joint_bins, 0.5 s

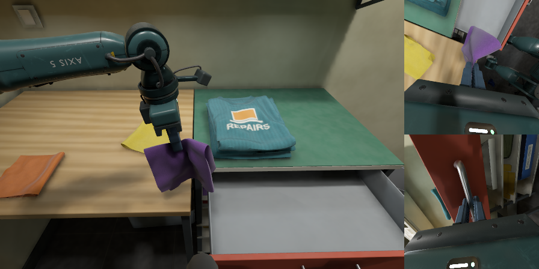R joints -12 70 -74 114 -79 -70 44, 255 -321 713, 95 2 -32, -32 0 -95, 12. L joints 101 29 -92 101 -77 84 -9, 440 56 998, 0 -14 -99, -99 -17 2, 4. Torso joints 360. Base. Head 0 40. Camera 115 -1 1297, 77 0 -64, 0 -100 0

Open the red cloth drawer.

128 129 128 128 128 129 129 62 128 127 128 127 128 128 128 5 128 128 128 128 128 128
